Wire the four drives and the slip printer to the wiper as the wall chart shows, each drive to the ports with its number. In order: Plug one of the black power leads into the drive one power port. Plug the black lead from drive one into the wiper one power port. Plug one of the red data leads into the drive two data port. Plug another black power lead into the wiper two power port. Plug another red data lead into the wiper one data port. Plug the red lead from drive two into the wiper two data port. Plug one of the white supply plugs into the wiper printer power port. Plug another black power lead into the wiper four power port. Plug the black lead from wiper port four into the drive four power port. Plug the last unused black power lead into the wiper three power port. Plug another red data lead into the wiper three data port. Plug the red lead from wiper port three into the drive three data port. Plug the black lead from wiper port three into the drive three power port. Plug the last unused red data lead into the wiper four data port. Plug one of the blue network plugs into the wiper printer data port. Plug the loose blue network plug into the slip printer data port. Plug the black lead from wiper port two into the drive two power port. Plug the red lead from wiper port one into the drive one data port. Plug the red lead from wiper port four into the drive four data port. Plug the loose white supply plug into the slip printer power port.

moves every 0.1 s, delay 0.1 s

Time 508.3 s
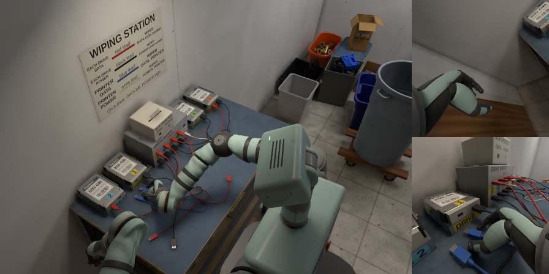C546 R437782448429567521528500596016t513519604i513558606m505537562e515716449 L426727347497598483599500485016t513481604i513441605m506464562e447692277

hold
Rt499502500i499497500
Rt499506500i500494500
hold
Rt499506500i500493500
Rt499506499i500492499
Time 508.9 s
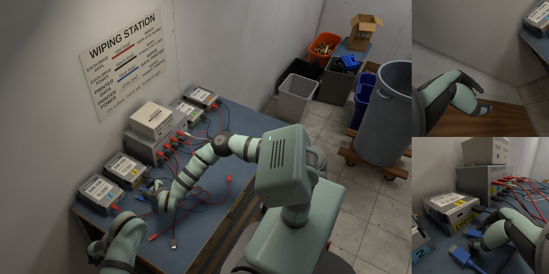C546 R438782448429567521528500596009t514524605i513556606m505537562e515716449 L426727347497598483599500485016t513481604i513441605m506464562e447692277

Ri500493498
Rt500514496i502484495m500500498
Rt502520492i504479491m500500497
Rt502522491i504478491
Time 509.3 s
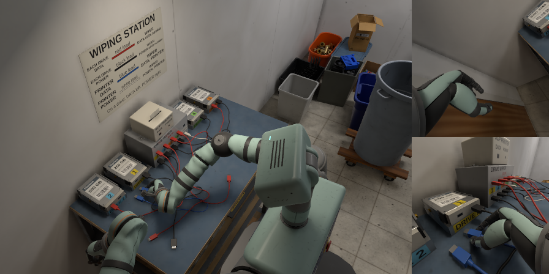C546 R437782448429567521528500596003t514528604i515551605m505537560e515716449 L426727347497598483599500485016t513481604i513441605m506464562e447692277

Rm500500497
hold
Rm500500497
hold
